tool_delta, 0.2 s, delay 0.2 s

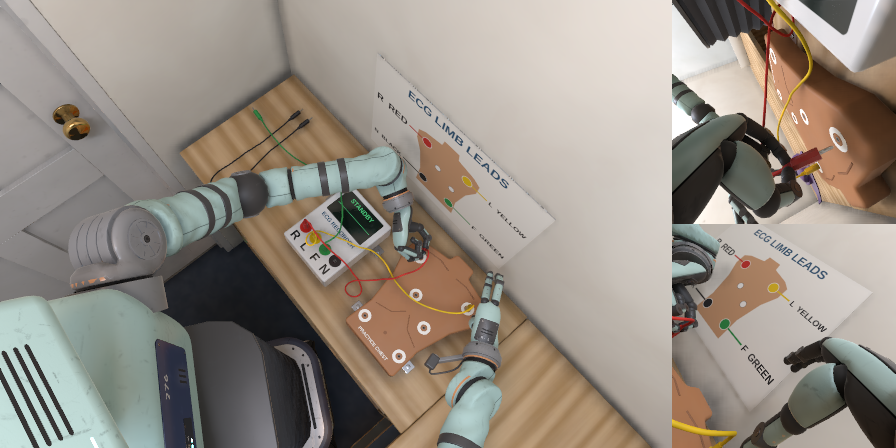R 255 909 173, 23 77 60, 27 -64 72, 81, tips 13 -10 103, 18 89 104, 3 90 105. L 162 959 282, 79 49 -38, 44 0 90, 0, tips 14 -30 91, 16 -44 92, 6 -37 53. Base. Camera 1056, -3 94 34, 100 3 0

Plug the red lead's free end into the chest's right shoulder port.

R500500500t500500500i500500500m500500500 L500500500t501495498i501505497m500500500 B500500500
